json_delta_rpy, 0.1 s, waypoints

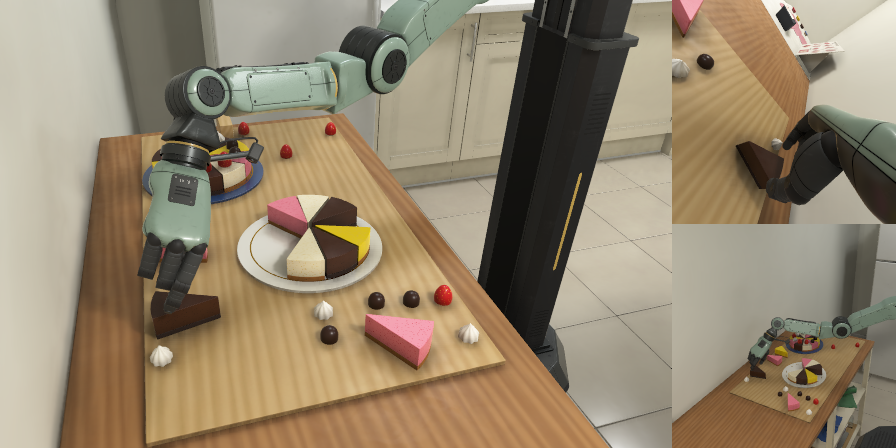R 789 418 79, 34 -3 -94, 10 100 0, 35, tips 20 19 148, 19 94 150, 8 52 90, -13 49 79. Base. Camera 753 1066 579, -25 -80 -55, -96 29 1

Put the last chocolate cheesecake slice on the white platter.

{"arm": {"position": {"x": -0.2, "y": 0.2, "z": -14.8}, "rotation": {"roll": -0.1, "pitch": 0.1, "yaw": -0.8}, "grip": 0.29, "thumb": {"thumb_x": 0.0, "thumb_y": 2.5, "thumb_z": 0.0}, "index": {"index_x": 0.0, "index_y": -3.0, "index_z": 0.0}, "middle": {"middle_x": -0.3, "middle_y": 0.1, "middle_z": -0.6}, "ring": {"ring_x": 0.0, "ring_y": 0.0, "ring_z": 0.1}}, "base": {"forward": 0.6, "left": 0.0, "turn_left": 0.0}}
